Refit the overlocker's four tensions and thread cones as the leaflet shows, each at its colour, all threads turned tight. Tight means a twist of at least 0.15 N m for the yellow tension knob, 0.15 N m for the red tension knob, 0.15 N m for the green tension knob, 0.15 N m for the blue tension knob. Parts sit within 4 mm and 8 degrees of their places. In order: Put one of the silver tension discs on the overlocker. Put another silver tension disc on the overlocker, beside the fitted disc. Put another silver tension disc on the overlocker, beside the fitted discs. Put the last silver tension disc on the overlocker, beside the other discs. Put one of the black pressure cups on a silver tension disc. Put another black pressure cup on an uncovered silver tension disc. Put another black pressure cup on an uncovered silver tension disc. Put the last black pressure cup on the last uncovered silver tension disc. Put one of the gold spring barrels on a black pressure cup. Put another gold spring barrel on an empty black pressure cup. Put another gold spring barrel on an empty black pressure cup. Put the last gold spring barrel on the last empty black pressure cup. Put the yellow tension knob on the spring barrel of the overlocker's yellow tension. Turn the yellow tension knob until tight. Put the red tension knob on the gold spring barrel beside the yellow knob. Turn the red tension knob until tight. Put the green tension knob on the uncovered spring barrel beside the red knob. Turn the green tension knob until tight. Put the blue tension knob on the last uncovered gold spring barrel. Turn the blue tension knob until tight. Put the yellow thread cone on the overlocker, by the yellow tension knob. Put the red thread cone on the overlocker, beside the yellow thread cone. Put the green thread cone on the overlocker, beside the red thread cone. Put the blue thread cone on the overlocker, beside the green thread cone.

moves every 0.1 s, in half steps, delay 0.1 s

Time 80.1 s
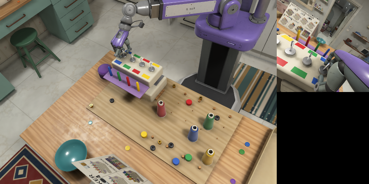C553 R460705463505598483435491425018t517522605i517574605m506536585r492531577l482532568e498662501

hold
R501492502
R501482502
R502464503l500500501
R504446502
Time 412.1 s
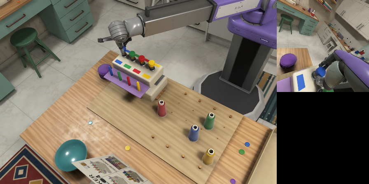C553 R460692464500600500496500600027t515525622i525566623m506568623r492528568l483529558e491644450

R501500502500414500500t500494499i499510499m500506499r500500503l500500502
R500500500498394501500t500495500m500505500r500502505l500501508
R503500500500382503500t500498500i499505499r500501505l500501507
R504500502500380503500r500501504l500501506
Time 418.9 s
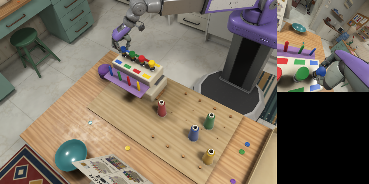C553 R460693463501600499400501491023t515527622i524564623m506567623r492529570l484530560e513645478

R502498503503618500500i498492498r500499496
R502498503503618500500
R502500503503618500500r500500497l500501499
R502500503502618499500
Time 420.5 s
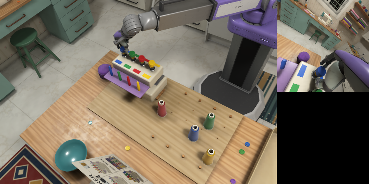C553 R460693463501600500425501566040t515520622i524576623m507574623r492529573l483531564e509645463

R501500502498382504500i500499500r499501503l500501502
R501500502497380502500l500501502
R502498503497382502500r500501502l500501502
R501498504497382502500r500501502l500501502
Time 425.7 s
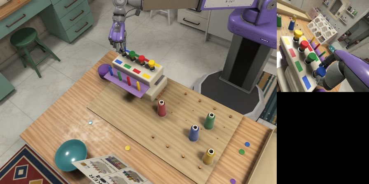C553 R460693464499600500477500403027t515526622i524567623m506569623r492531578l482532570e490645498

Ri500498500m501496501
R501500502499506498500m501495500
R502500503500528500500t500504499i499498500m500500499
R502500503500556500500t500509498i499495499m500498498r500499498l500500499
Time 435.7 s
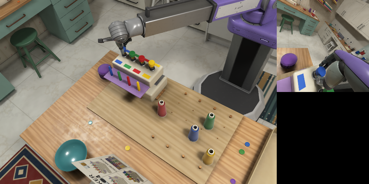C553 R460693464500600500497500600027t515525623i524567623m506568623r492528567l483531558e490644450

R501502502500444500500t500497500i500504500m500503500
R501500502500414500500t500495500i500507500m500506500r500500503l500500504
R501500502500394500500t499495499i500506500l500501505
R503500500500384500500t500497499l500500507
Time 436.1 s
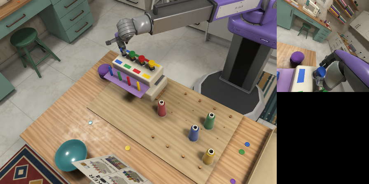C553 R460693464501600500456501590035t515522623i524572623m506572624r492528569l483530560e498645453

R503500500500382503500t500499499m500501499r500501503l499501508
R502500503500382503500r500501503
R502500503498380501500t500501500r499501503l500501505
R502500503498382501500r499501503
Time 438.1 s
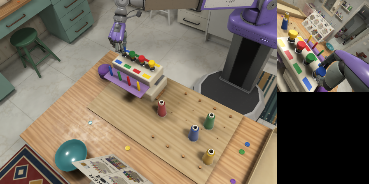C553 R460693464500600500453500412024t515527622i524566623m506566622r492531576l482531568e497646497

R503500500500612500500t502517495i499491498m500494498r500499496l502500496
R501500502501618502500i498490498m500493498r500499496l501499496
R501500502501618502500t504518494i498489497m500492497r500499496l501499496
R501500502501616502500r500499496l501499496
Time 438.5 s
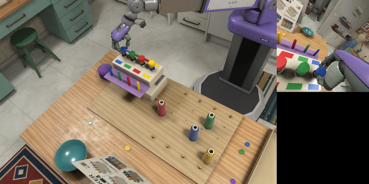C553 R460693463501600499408501462024t513528622i524566623m506567622r492530572l483530563e509646489

R501500502501618502500r500499496
R501500502503618500500i498489498r500499496l501500498
R501500502503618500500r500499496l500501498
R501500502503618500500
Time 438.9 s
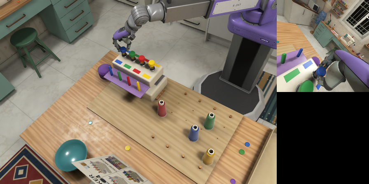C553 R460693463500600498413501549023t512528621i524565623m506567622r492528568l484530559e511645466

R502500503503618500500t507517494r500500496l500501499
R502500503503620498500
R502498503502608496500t510517495l500501499
R502498503500590497500
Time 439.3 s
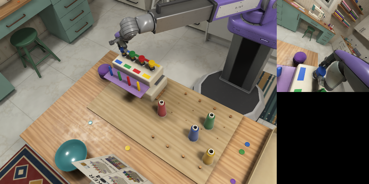C553 R460693464499600499473501596023t510528621i525564623m507567623r492528565l483531557e496645452

R504498502502558499500t511518495m499490497r500501498
R507498502502528499500
hold
hold
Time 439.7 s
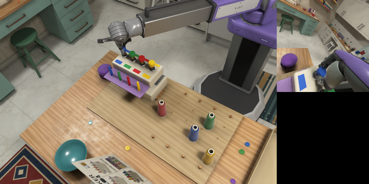C553 R459693464499600500498500600022t512528622i525563623m506568623r492529564l483531556e489645449

Rt508513496i498495498m500492497
Rt502504499i499498499m500498499
Rt500499500i500501500m500501500r500499500
Rr500499500
Rt500499500m500501500r500500499
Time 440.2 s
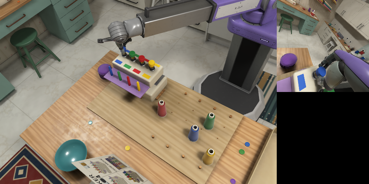C553 R460693464500600500499500600026t512526622i525565623m506569623r493528564l483531556e489644449

Ri499500500m500502500r500501500
Rt500497500i499502500m500504500
Rt501494500i499508500m500506500r500500503l500499504
Rt502494500i499509499m500504500r499500503l500500508
Rt503497500r499501509l500500506
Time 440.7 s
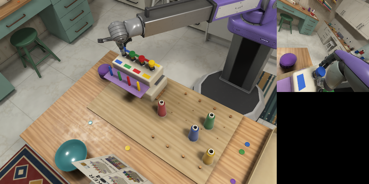C553 R460693464500600500499500600035t512522622i525571623m506574623r493529566l483531558e489645449

Rt502500500i499502500l500501508
Rm500499500r499501506l500501505
Rt501501500l499501504
Ri500499500r500501503l500501502
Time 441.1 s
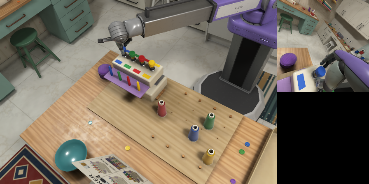C553 R460693464500600500499500600038t514521622i524575623m506574623r491530575l482532567e489645449

Rl500501502
Rr500501502l500501504
Rl500500503
Rl500500501
R501500502500488500500l500500501
R501500502500468500500
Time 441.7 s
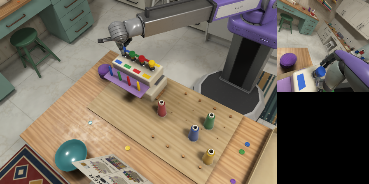C553 R460693464500600500496500600038t515521622i524574623m506574623r491531578l482532570e490645449

R501500502500442500500
R502500503500422500500
R502500503498412501500
R503500500498408501500
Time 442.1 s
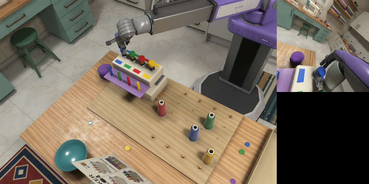C553 R460693464501600500450501587038t515521622i524574623m506574623r491531578l482532570e502645455

R503500500500416503500
R501500502500432503500m500499500
R501500504500456503500t500503500i500497500m500496500
R501500502498478501500t500505500i500496500m500495500
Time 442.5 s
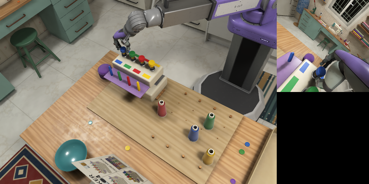C553 R460693464500600500416500554037t515521622i524573623m506573623r491531578l482532570e510645464

Ri500496500m500495500
Rt500504500i500496500m500495500
Rt500504500i500496500m500494500
Rt500504500i500496500m500499500
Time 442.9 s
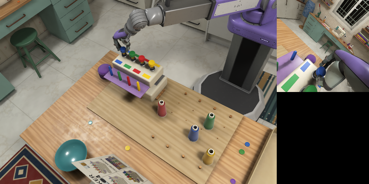C553 R460693463500600500414500552028t515526622i524569623m506568623r491531578l482532570e511645465

Rt500499500i500495500
Rt500501500i500498500m500498499
Rt501509497i499496499m500492497r500500498l501500499
Rt501516495i499494498m499489496r500499496l502499496
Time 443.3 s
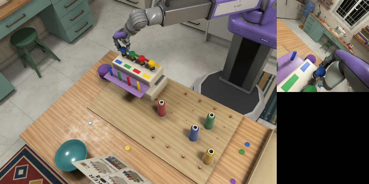C553 R460693463500600500414500552026t515526622i524566623m507568623r491531578l482532570e511645465

R502500503500512500500t501514496m499491497
R502500503500534500500t501515496i499494499m499490497r500499496l502499496
R502500503500558500500t502515495i499493499r500499496l502499496
R502500503500578500500t503518494m500488496r500499496l501499496
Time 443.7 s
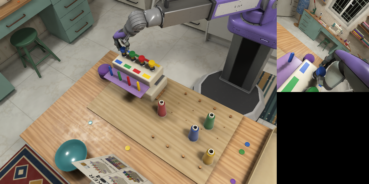C553 R460693463500600499427500568024t513528622i524565623m506568623r492530574l483531565e508645461

R502500503500590500500t505519493i498492498m499486495r500499496l501499496
R502500503502594499500t508520493i497490497r500499496l501499496
R501500502500584497500t510520493r500499496l501500497
R500498500500568497500t512520493r500499496
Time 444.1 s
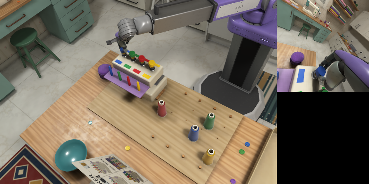C553 R460693464499600500478500598021t507529621i524564622m506566623r492529570l484530560e495645451

R503498500499546498500t516520493r500499496l500501499
R503498500500524500500
Rt518521493r500500496l500501499
hold
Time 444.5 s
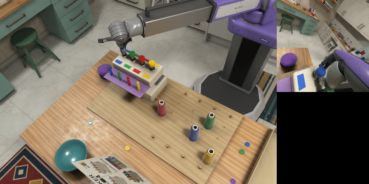C553 R460693464499600500498500600021t506529621i524564622m506566623r492528566l483531558e490645450

Rt519521492l500500499
Rt514515496i498494499m500491497
Rt504504499i499498499m500497499r500500501
Rt500499500i500500499m500501500l500500501
Rt500499500i500500499
Rt501499500i500501500
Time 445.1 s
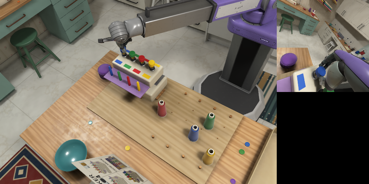C553 R460693464500600500498500600024t505528621i524566622m506568624r492528566l483531557e490645449

Rt501499500m500500499
Rt501496500i500503501m500503500
Rt504492500i499508500m500507499r500500503l500500502
Rt507493501i499510501r500501506l500501509
Rt507496501i499506500m500504499l499501507
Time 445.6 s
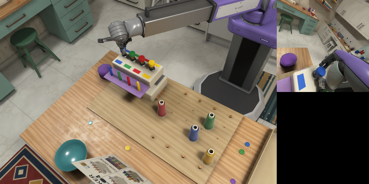C553 R460693464500600500499500600035t507523621i524572623m506573623r492528568l483531558e489644449

Rt505500501i500501500r500501504l500501506
Rt503501501i500498500m500499501r499501503
Rt502501500i500498500m500499500r499501503l500501502
Rr499501503l500501502
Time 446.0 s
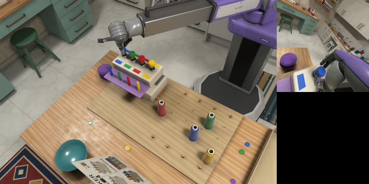C553 R460693464500600500499500600038t514521622i524574623m506574623r491530576l482532566e489644449

Rr500501503l500501502
Rt501499500i500501500m500501500r500501502l500501502
R501494502t500496500i500504500m500504500l500500502
R501482502t500494500i500505500m500506500l500500503
R508470494500496500500t500495500l500500503
R516460481500490500500l500500501
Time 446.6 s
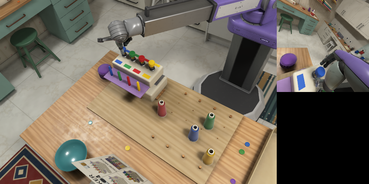C553 R460691464500600500498500600046t515517622i524578623m506578623r491531578l482532569e490642449

R532462459500480500500i500501500l500500501
R547470435500470500500l500500501
R559482421500464500500
R564494412500460500500
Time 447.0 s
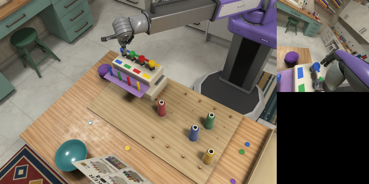C553 R467684454500600500483500599049t515516622i524579623m506580622r491531578l482532570e502636440

R564502412500460500500
R566508411499460498500
R567512410499460498500
R568514407498458501500
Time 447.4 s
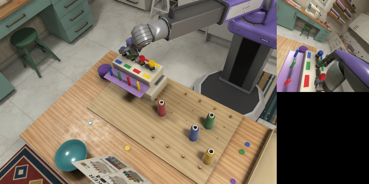C553 R479684436500600500457500590049t515515622i524579623m506580622r491531578l482532570e519638428

R568518407498458501500
R567520410499460498500
R569524409499460498500
R569526409499460498500
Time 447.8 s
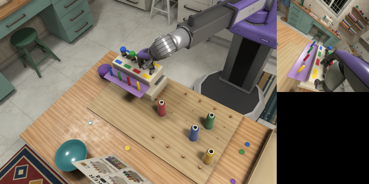C553 R492688416500600500433500574049t515515622i524579623m506580622r491531578l482532570e536641417

R569528411498460501500
R569528411498462501500
R569528411497462500500
R569530411499462498500
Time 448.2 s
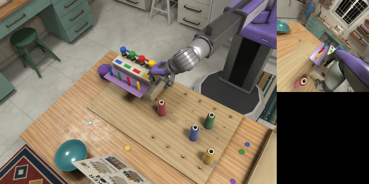C553 R506693398500600500415499553049t515515622i524579623m506580622r491531578l482532570e551646407

R569530411499460498500
R569530411499460498500
R569530411497460500500
R570528413497462500500
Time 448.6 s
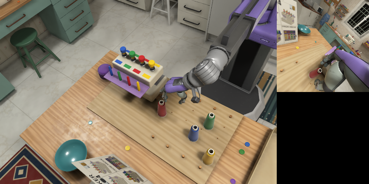C553 R519699379500600501404500528049t515515622i524579623m506580622r491531578l482532570e565651397

R569528411497462500500
R569526411500460500500
R569528411500460500500
R569528411499460498500
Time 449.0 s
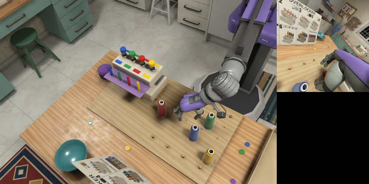C553 R533705361500600501400500501049t515515622i524579623m506580622r491531578l482532570e576656387

R567530413497462500500
R564534415497462500500
R555538427497466500500
R543542443499474498500
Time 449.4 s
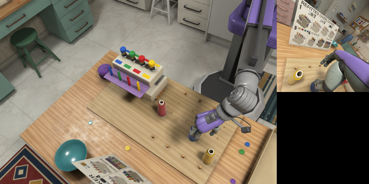C553 R546711343500600501403500475049t515515622i524579623m506580622r491531578l482532570e585662378

R528540464499484498500
R512538486499492498500
R503526498
R500516503
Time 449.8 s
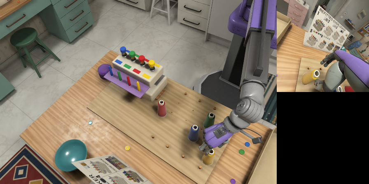C553 R551719336500600501406500465049t515515622i524579623m506580622r491531578l482532570e587668375

R500508503
hold
hold
hold
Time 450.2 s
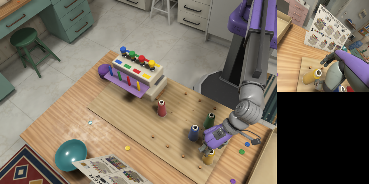C553 R551720336500600500406501465049t515515622i524579623m506580622r491531578l482532570e587669375

hold
hold
R498500504
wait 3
R500498503
hold
hold
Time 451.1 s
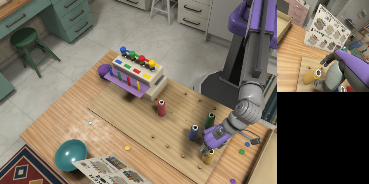C553 R551720336500600500406501465049t515515622i524579623m506580622r491531578l482532570e587669375

hold
R500520503
R501538502
R500546500
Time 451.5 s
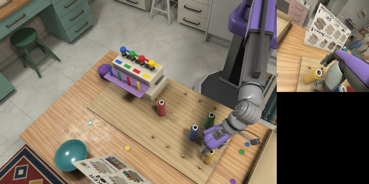C553 R551724336501600500406501465049t515515622i524579623m506580622r491531578l482532570e587672375

R500540500498500501500
R500530503
R501518504
R501510504
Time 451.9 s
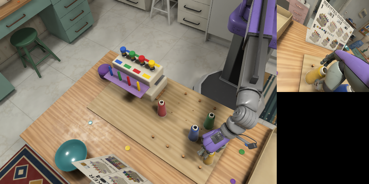C553 R551730336500600500406500465049t515515622i524579623m506580622r491531578l482532570e587677375

R500506503
hold
Rt500501500i500498500m500499500
Rt500505500i500495500m500496500
hold
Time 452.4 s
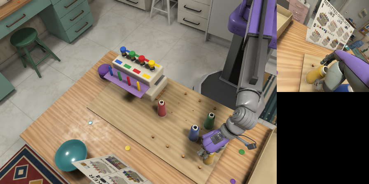C553 R551731336500600500406500465048t515516622i524578623m506580622r491531578l482532570e587678375

Ri500495500m500496500
Ri500495500m500496500
Ri500495500m500496500
Rt500503500i500495500m500496500
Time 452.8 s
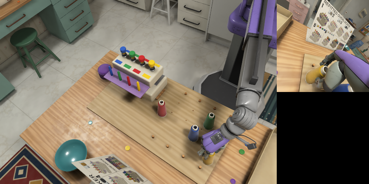C553 R551731336500600500406500465038t515520622i524572623m506574622r491531578l482532570e587678375

Rt500504500i500495500m500496500
Rt500504500i500495500m500496500
Rt500504500i500497500m500496500
Rt500499500i500499500m500496500
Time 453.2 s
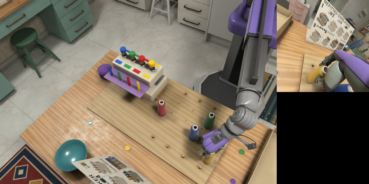C553 R551731336500600500406500465031t515522622i524568623m506570623r491531578l482532570e587678375

Rt500505499i499496499m500499500
Rt501514496i499491498m500495498r500499496l501500498
Rt502522493i499488497m500492497l501499496
Rt502521494r500499496l502499496
Rt503521494i498488497m499492497r500499496l502499496
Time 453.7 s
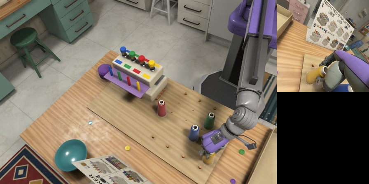C553 R551731336500600500406500465028t514524622i524566623m507568622r491531576l482532567e587678375

Rm499491497r500499496l501500496
Ri498487497r500499496l501499496
Rt503522493r500499496l501499496
Rr500499496l501500496
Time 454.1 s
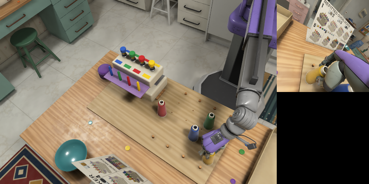C553 R551731336500600500406500465028t515524622i524566623m506568622r492529572l483531562e587678375

Rr500499496l500500497
Rt503523493i497486497m500491497r500499496
Rr500500496l500500498
R500490503
R500478503r500500496
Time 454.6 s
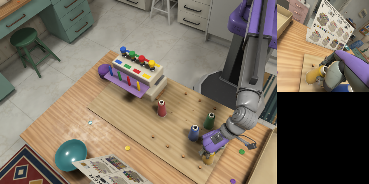C553 R551731336500600500406500465028t514525622i524567623m506568622r492528567l483531557e587678375

R500460503
R499442506
R486426515
R469418528
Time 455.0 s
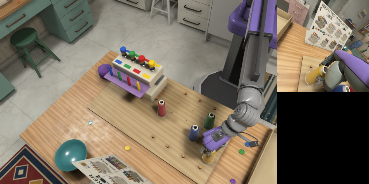C553 R551722336500600500406500465028t515525622i524567623m506568622r492528565l483531556e586669376

R449418543
R437424557
R431434564500498500500
R426442568
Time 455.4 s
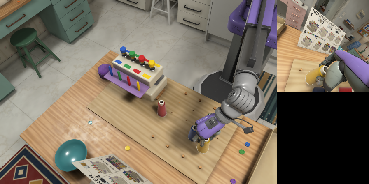C553 R540706345500600500406500465028t515525622i524567623m506568622r492528565l483531556e577656385

R424446572
R425450573
R425452576
R426454578
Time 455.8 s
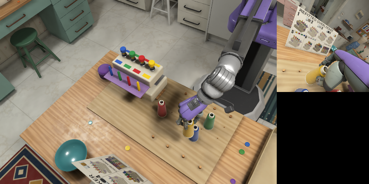C553 R526696359500600499407500464028t515525622i524567623m506568622r492528565l483531556e564647398

R428456581
R429458583
R429458583
R429456583
